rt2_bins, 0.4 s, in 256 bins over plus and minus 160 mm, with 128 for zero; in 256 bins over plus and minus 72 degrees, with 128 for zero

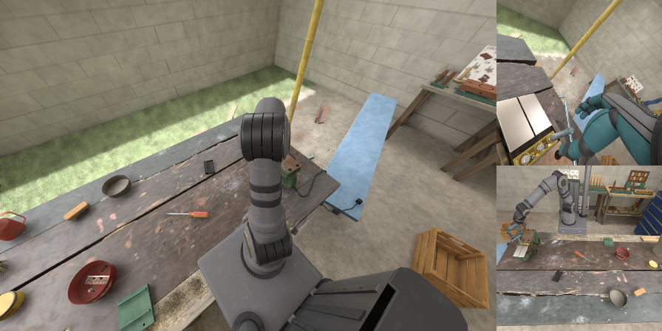R 379 -376 1035, -1 2 -100, 23 -97 -2, 53, tips 12 7 105, 20 72 106, 5 72 106. Base. Head -38 52. Camera -2 111 1558, 49 -39 -78, -62 -78 0

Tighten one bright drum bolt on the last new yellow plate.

0 126 129 128 128 129 190 86 128 128 128 128 128 128 128 128 128 128 128 128 128 128
